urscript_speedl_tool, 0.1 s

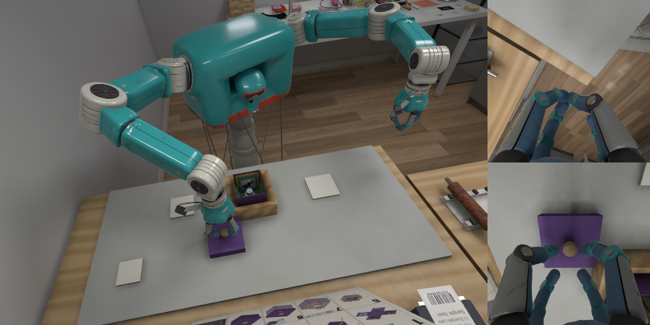R -115 639 382, 1 100 1, 59 -1 81, 38, tips 0 -25 123, 26 0 123, 0 26 123, -26 0 123. L 447 568 670, 0 100 0, -100 0 6, 0, tips 0 5 123, 9 0 123, 0 -9 123, -46 0 123. Base. Camera 729, -6 72 69, 100 9 0

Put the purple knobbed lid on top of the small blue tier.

speedl(in_tool([0.010, -0.001, 0.091, 0.00, 0.00, 0.00]), a=5) # right
rq_move(179) # right
set_thumb([0.000, 0.000, 0.000]) # right
set_index([0.000, 0.000, 0.000]) # right
set_middle([0.000, 0.000, 0.000]) # right
set_ring([0.000, 0.000, 0.000]) # right
speedl(in_tool([0.000, 0.000, 0.000, 0.00, 0.00, 0.00]), a=5) # left
rq_move(255) # left
set_thumb([0.000, 0.000, 0.000]) # left
set_index([0.000, 0.000, 0.000]) # left
set_middle([0.000, 0.000, 0.000]) # left
set_ring([0.000, 0.000, 0.000]) # left
set_base([0.000, 0.000, 0.00])
